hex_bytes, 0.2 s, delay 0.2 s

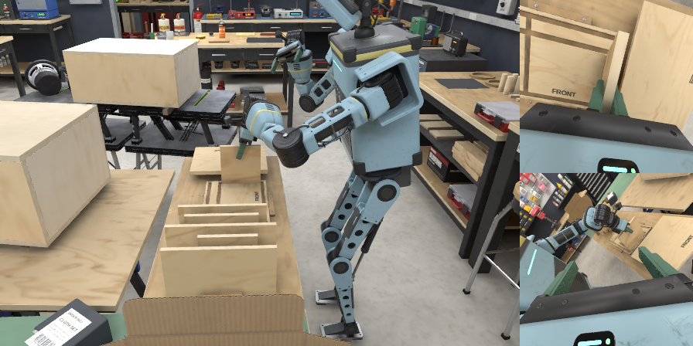R 104 390 1708, -28 38 -88, -78 45 44, 110. L -80 665 1402, -31 95 -1, -4 0 100, 12. Base. Camera 1606, 0 47 88, 100 0 0

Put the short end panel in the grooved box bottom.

800800800800800800000800800800800800800BA7800800800
